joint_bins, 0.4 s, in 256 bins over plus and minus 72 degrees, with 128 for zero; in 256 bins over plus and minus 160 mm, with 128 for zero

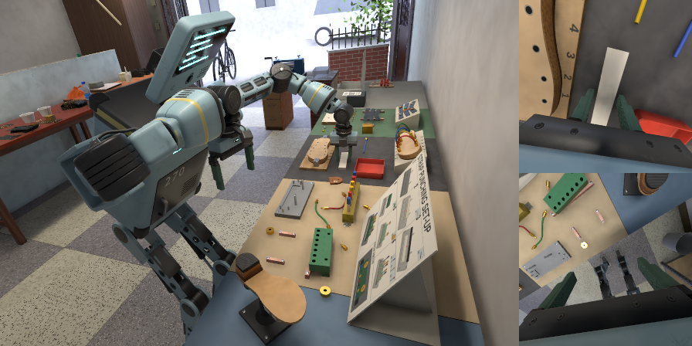R joints 143 29 -87 117 -65 93 -79, 382 -80 1045, 1 0 -100, -20 -98 0, 110. L joints -32 119 27 77 115 -58 -79, 503 562 797, 0 0 -100, 98 18 0, 41. Torso joints 368. Base. Camera 834 -679 1443, -47 75 -47, 87 47 -12

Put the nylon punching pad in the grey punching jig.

128 128 128 128 128 128 128 255 130 128 128 129 128 127 128 62 128 128 128 128
